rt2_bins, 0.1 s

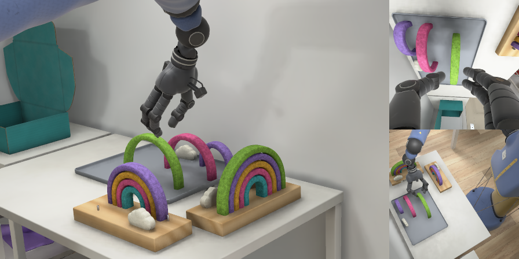R 761 117 967, -18 42 -89, -92 -40 0, 38, tips 0 -31 177, 15 30 178, -15 30 178. Camera 280 -1357 1389, 34 90 -27, 93 -37 -6

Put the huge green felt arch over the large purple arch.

0 126 132 120 128 128 128 191 128 128 128 128 128 128 128 128 128
